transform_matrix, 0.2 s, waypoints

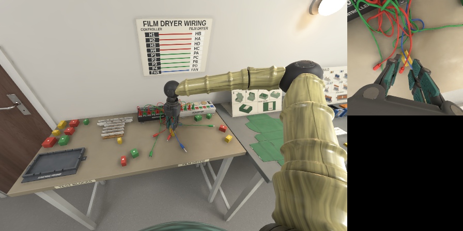R 697 -187 81, -1 2 -100, -67 -74 -1, 29. Base. Head -17 38. Camera 133 -26 609, 75 -23 -61, -29 -96 0
matrix: 0.741 -0.671 -0.013 0.697 -0.671 -0.742 0.021 -0.187 -0.024 -0.007 -1.000 0.081; gripper: 0.029
base: 0.000 0.000 0.000
head: -0.294 0.662

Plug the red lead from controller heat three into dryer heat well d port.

matrix: 0.738 -0.675 -0.018 0.695 -0.674 -0.738 0.031 -0.176 -0.034 -0.011 -0.999 0.062
